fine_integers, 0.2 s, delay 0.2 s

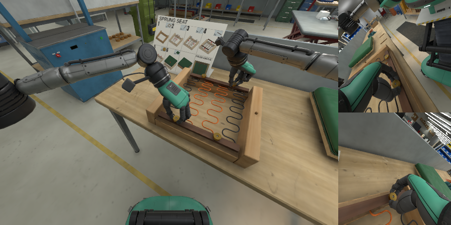R 643 -319 82, 1 -4 -100, 31 -95 4, 16, tips 13 31 124, 24 61 125, 6 63 125, -10 43 56, -22 42 51. L 429 -24 81, -2 -4 -100, 51 86 -4, 17, tips 16 -32 124, 24 -62 125, 7 -64 125, -10 -42 56, -22 -41 51. Base. Head 0 38. Camera 176 1 414, 64 0 -77, 0 -100 0
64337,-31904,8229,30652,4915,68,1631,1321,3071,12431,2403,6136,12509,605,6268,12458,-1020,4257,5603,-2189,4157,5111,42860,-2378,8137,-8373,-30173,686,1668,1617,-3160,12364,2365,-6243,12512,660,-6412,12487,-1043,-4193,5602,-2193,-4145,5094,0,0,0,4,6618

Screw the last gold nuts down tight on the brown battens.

64427,-31927,8280,30841,3782,57,159,1912,5278,11708,2187,5124,12191,599,5482,12137,-1068,4218,5648,-2123,4079,5133,42958,-2411,8095,-9450,-29827,556,214,1658,-5030,11691,2228,-5354,12239,611,-5529,12144,-1020,-4176,5621,-2150,-4145,5078,16,-8,2,-4,6619
